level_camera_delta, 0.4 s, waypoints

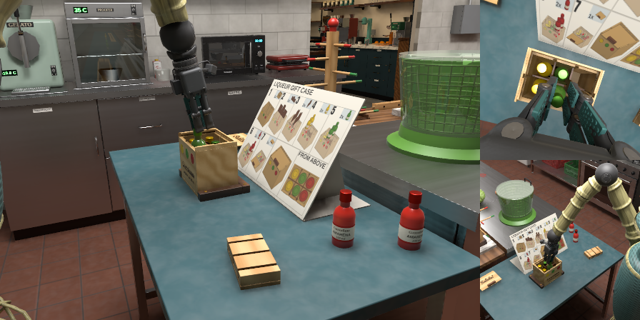R -109 236 1017, 19 98 9, 40 1 -92, 22. Base. Camera 417, -1 32 95, 100 2 0

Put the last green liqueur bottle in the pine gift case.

R500536499500500500478 B500500500
